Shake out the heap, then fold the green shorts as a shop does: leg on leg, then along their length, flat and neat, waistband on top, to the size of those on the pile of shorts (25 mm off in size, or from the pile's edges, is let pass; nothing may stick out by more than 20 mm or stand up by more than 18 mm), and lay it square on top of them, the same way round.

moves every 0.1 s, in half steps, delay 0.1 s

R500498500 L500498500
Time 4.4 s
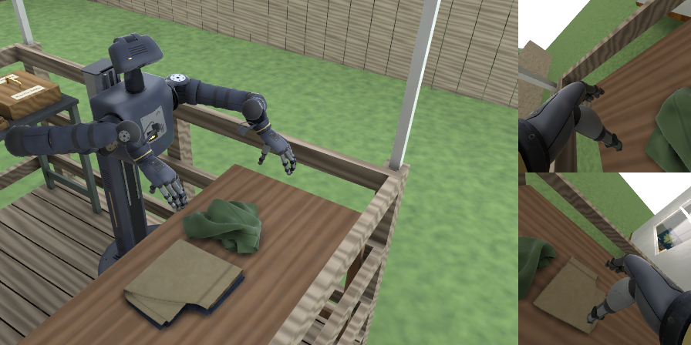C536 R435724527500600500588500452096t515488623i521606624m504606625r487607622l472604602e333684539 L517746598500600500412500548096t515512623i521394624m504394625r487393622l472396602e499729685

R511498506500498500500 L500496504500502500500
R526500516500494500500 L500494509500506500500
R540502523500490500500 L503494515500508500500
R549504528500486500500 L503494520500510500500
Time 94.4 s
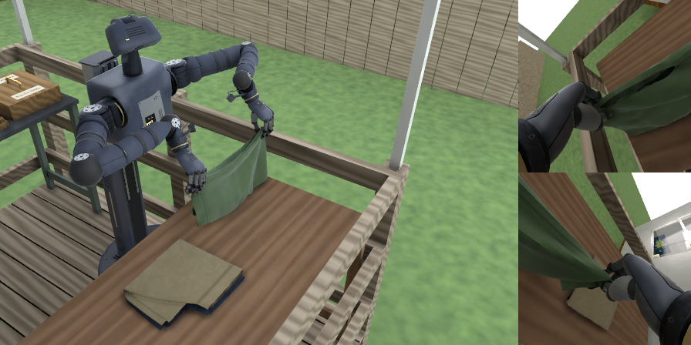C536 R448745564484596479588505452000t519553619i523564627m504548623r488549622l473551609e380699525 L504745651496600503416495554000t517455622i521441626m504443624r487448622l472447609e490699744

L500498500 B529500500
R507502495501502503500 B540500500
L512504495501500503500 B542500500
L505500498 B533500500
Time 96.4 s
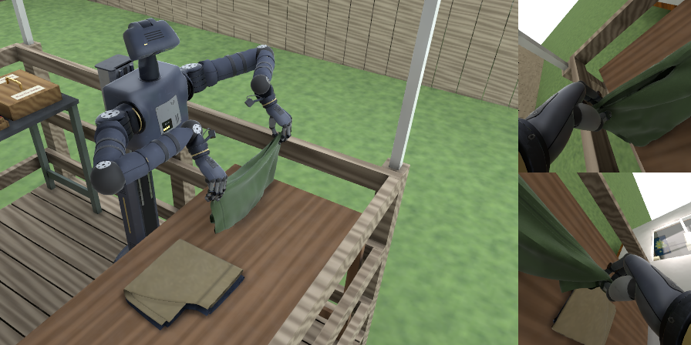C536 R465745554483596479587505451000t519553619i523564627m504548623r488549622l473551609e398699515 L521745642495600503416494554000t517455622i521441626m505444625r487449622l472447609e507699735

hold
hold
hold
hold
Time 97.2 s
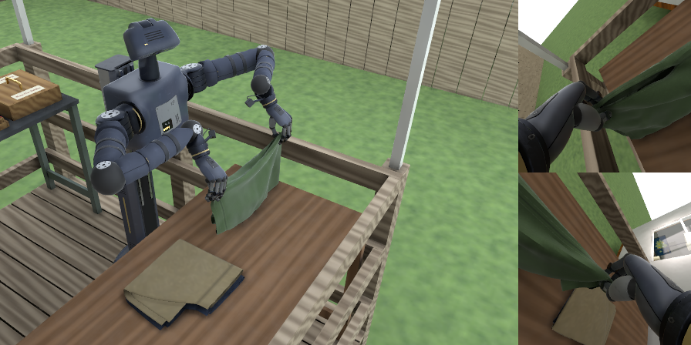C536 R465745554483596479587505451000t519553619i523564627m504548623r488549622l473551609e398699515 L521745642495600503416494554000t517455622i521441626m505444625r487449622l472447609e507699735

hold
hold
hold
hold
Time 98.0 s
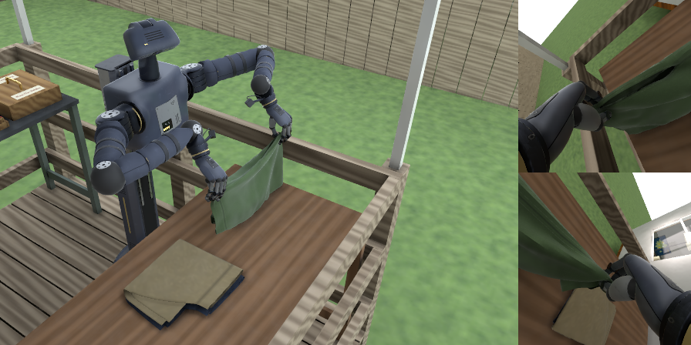C536 R465745554483596479587505451000t519553619i523564627m504548623r488549622l473551609e398699515 L521745642495600503416494554000t517455622i521441626m505444625r487449622l472447609e507699735

hold
hold
hold
hold
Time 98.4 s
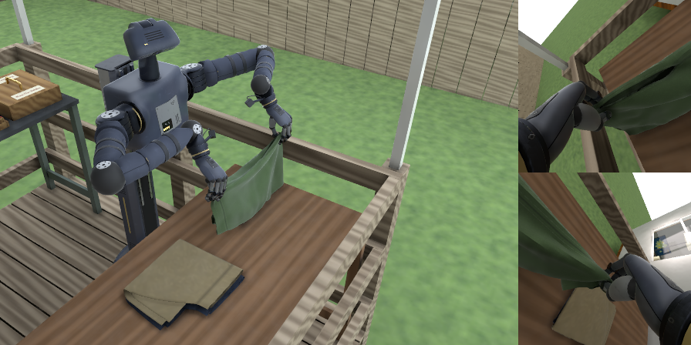C536 R465745554483596479587505451000t519553619i523564627m504548623r488549622l473551609e398699515 L521745642495600503416494554000t517455622i521441626m505444625r487449622l472447609e507699735

hold
hold
hold
hold
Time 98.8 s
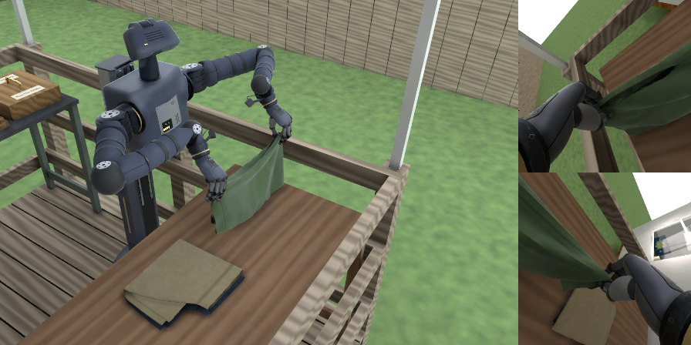C536 R465745554483596479587505451000t519553619i523564627m504548623r488549622l473551609e398699515 L521745642495600503416494554000t517455622i521441626m505444625r487449622l472447609e507699735

hold
hold
hold
hold
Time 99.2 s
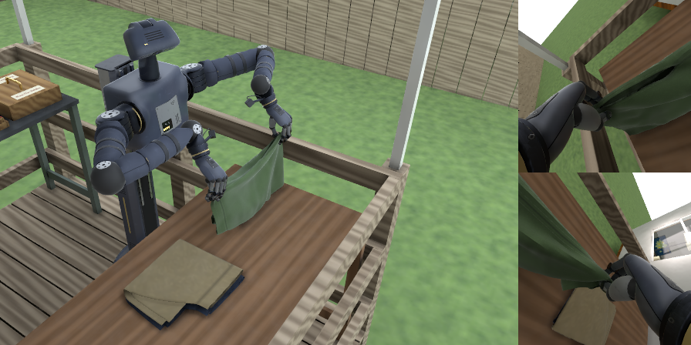C536 R465745554483596479587505451000t519553619i523564627m504548623r488549622l473551609e398699515 L521745642495600503416494554000t517455622i521441626m505444625r487449622l472447609e507699735

hold
hold
hold
hold
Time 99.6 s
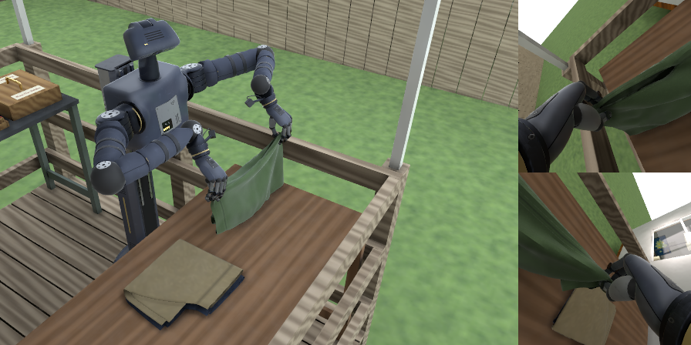C536 R465745554483596479587505451000t519553619i523564627m504548623r488549622l473551609e398699515 L521745642495600503416494554000t517455622i521441626m505444625r487449622l472447609e507699735

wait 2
R506500497 L506500497
R514504491502500501500 L514504491502500501500
R518508487 L517510489
R519510485502500501500 L520512488501500503500
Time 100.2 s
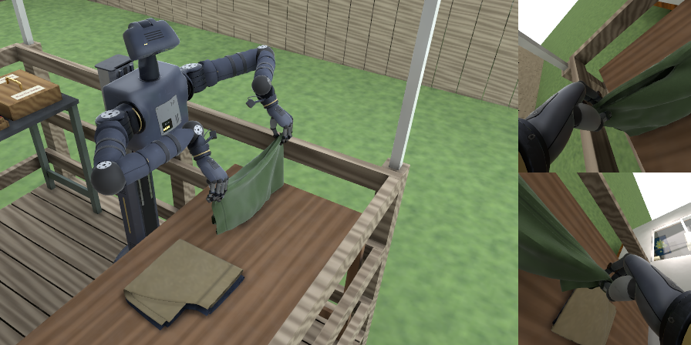C536 R467746553482596480587506451000t519553619i523564627m504548623r488549622l473551609e398699516 L523746641495600503416494554000t517455622i521441626m505444625r487449622l472447609e508699733

R521512486502500501500 L521512486
R524512485504500502500 L524512485502500501500
R526514484 L527516483502500501500
R528518481502502501500 L528520481501500503500
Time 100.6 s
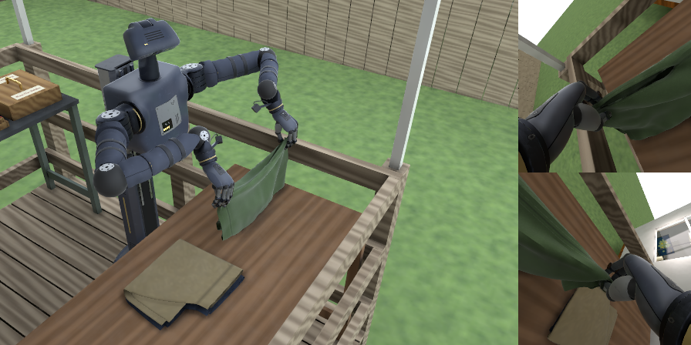C536 R472749550481596482587508452000t519553619i523564627m504548623r488549622l473551609e400701516 L528749637493600504416492554000t517455622i521441626m505444625r487449622l472447609e510701729

R530520482503502504500 L528522481503500504500
R531520480 L530522482
R531524480504500502500 L531526480501500503500
R528528481504500502500 L531528480503500504500
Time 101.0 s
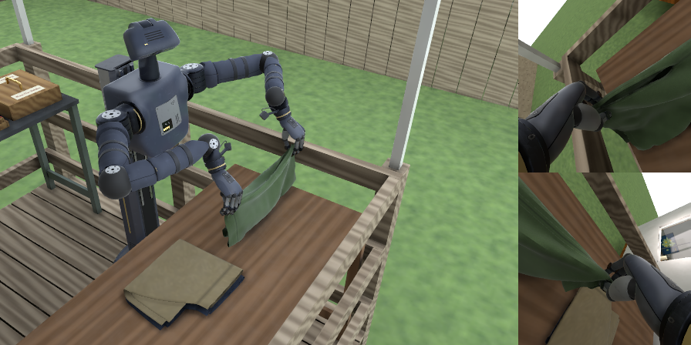C536 R479754546478596484587511451000t519553619i523564627m504548623r488549622l473551609e403704516 L535755633491599506416489554000t517455622i521441626m505444625r487449622l472447609e513703724

R531530480503500504500 L529530479504500505500e511508470
R531534480504502505500 L529534479503500504500e510504467
R531536480505502503500e520510506 L531536480503500504500e510514467
R531536480503500504500 L533536481503500504500e509518469
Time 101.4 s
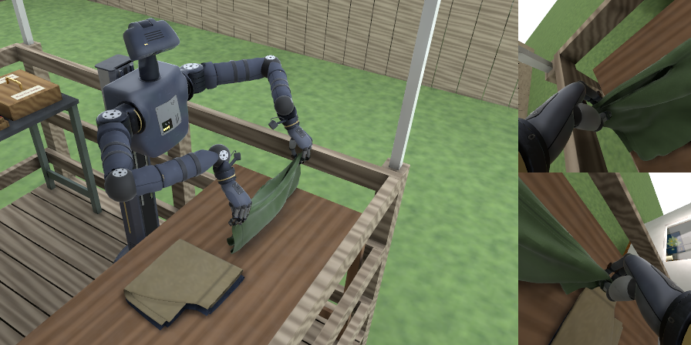C536 R485762541475596487586516451000t519553619i523564627m504548623r488549622l473551609e407707518 L541763629487599509417485554000t517455622i521441626m505444625r487449622l472447609e515705717

R533534479503500504500 L532536478502500505500e509516466
R532536478503502504500 L532538478503500504500
R532536478504502502500 L532538478503500504500
R531536480504500502500 L531536480503500504500
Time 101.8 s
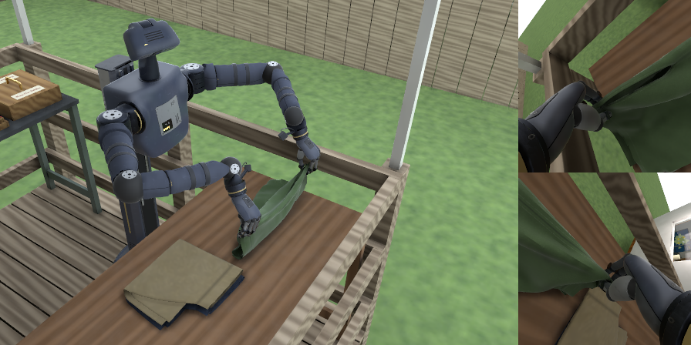C536 R492771537472595489585520451000t519553619i523564627m504548623r488549622l473551609e413710520 L548772624483598511418480553000t517455622i521441626m505444625r487449622l472447609e517709709

R531534480503500504500 L531536480503500504500
R531534480503502504500 L531534480503500504500
R531534480504502502500 L531534480503500504500
R530532482504500502500 L531532480501500503500
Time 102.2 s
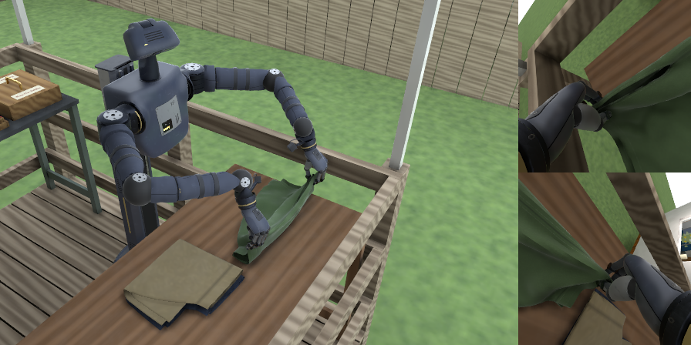C536 R499779533469595492584524451000t519553619i523564627m504548623r488549622l473551609e418714523 L555780619480597513419476553000t517455622i521441626m505444625r487449622l472447609e518713700

R530528482504500502500 L528530481501500503500
R528524481 L528526481502500501500
R527522483502502501500 L527524483502500501500
R527520483501502503500e528506519 L527522483502500501500
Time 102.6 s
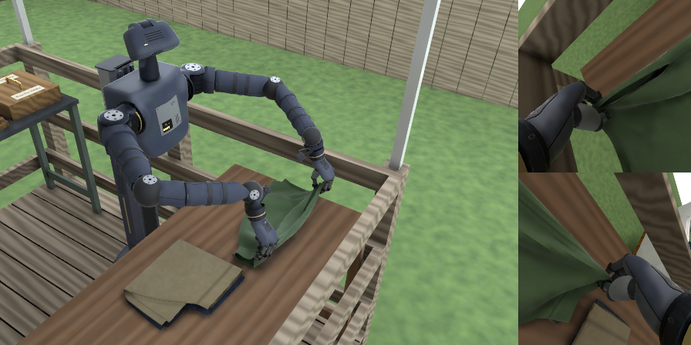C536 R506786528467594495583526451000t519553619i523564627m504548623r488549622l473551609e424718526 L561787615478596514419473553000t517455622i521441626m505444625r487449622l472447609e518718691

R524518483 L524518483502500501500
R524516485502500501500 L524518485
R520516488 L521514486500500500500
R518512487 L521512486502500501500
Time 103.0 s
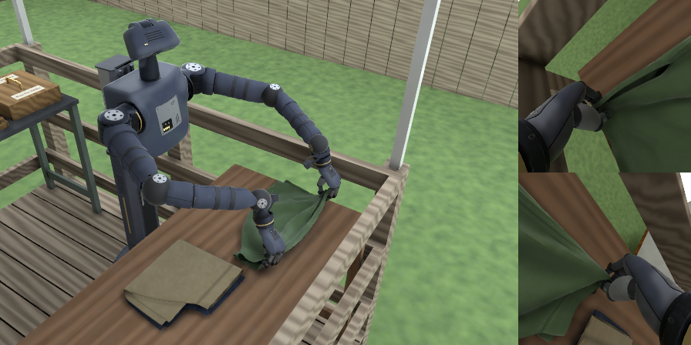C536 R511790525465594496582529451000t519553619i523564627m504548623r488549622l473551609e430720530 L567792612476596515420472552000t517455622i521441626m505444625r487449622l472447609e516721683

R517508489500500500500 L517510489
R514506490 L514508491
R509504496500502500500 L509502496
hold
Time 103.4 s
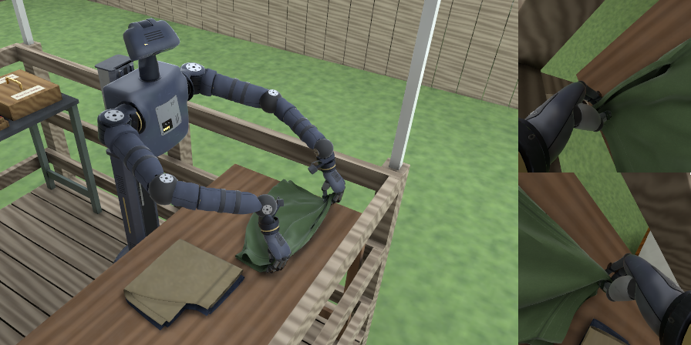C536 R515793523465594497582529451000t519553619i523564627m504548623r488549622l473551609e433721533 L570794609476596516420471552000t517455622i521441626m505444625r487449622l472447609e515723676

hold
hold
L500498500
hold
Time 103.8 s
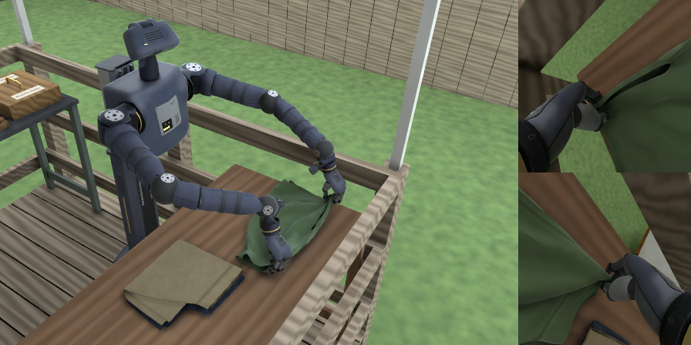C536 R515793523465594497582529451000t519553619i523564627m504548623r488549622l473551609e433721533 L570794609476596516420471552000t517455622i521441626m505444625r487449622l472447609e515723676

R501498498
R504502497 L503502499
R509508496 L506506497
R514512491 L510510494
R514512491 L508512493499498502500
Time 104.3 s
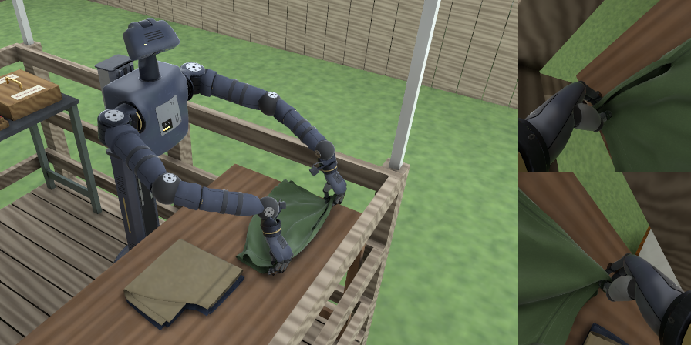C536 R516795522465594497582529451000t519553619i523564627m504548623r488549622l473551609e435723535 L572796608476596516420471552000t517455622i521441626m505444625r487449622l472447609e514724674

R513510493 L507510495
R508508493500500500500t502525483i496469487m501495497 L505506496500500500500t504467480m500511495
R504504497t500514492i497476491m501499499r500502500l500503500 L503502499t501477489i499519493m500507497r500498500l500498500
Rt497496502i497487496m501506502r500506500l500506500 Lt499496498i500509497m499502499r500495500l500495500
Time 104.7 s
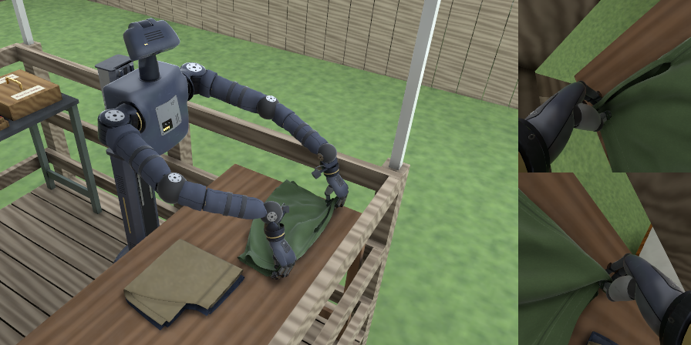C536 R518797520465593497582529451000t519552619i524564627m504548623r488550622l473552609e437724538 L573798607475596516420470552000t517456622i521441626m505443625r487448622l472447609e512725670

Rt496485505i497493498m500509503r500508500 Lt498507502i500503499m499500500r500494500l500494500
Rt495482505m500510503l500506500 Lt497508502
Rt494481505i498491497m500510502 Lt497508502
Rt496486502i499498498m500509501r500504500l500505500 Lt498508501i500498500m500497500r500496500l500496500
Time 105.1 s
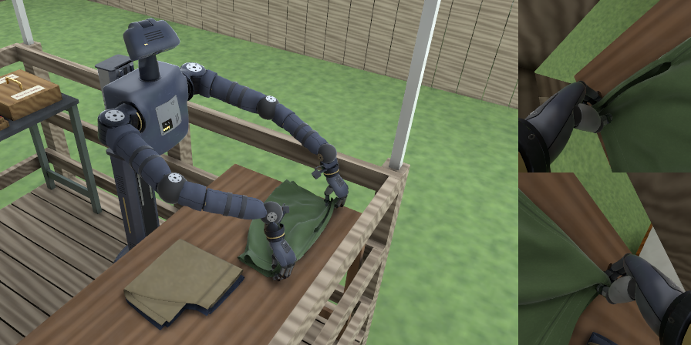C536 R518797520465594497582529451006t515536624i521557625m504558626r488557622l473559609e437724538 L573798608475596516420471552006t515464624i521443625m504443625r487443622l472441609e512725670

Rt500496500m500507500 Lt499504500
Rt501501499 Lt500501500
Ri500502500m500499499 Lt501499500
Rt501499500i501505501m500499500r500503500l500503500 Lt501502500i500497500m500497500r500497500l500497500
Ri501505501
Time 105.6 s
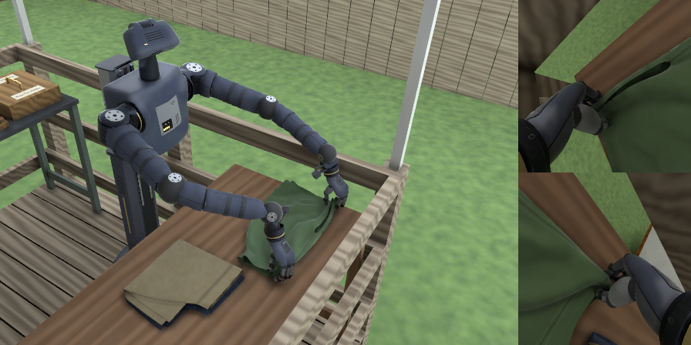C536 R518797520465594497582529451013t515533624i520559624m504563625r488561622l473562609e437724538 L573798608475596516420471552012t515467625i521440625m504440625r487439622l472437609e512725670

hold
Rl500501500
Rt500497500i500503500m500503500r500503500l500503500 Lt500503500i500497500m500497500r500497500l500497500
Rl500503500
hold
